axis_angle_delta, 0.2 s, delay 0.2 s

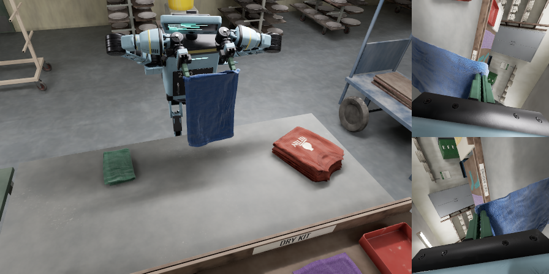R 473 -119 1311, 87 6 -50, -49 -3 -87, 4. L 459 126 1313, 87 3 -50, 50 3 87, 2. Base. Camera 1690 -373 2004, -72 21 -66, 26 96 3

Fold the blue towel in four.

right position: 0.1 -0.2 0.0; rotation: -0.39 -0.05 -0.92 0.6; gripper: 0.4
left position: 0.0 0.2 -0.1; rotation: 0.56 0.06 0.82 0.7; gripper: 0.0
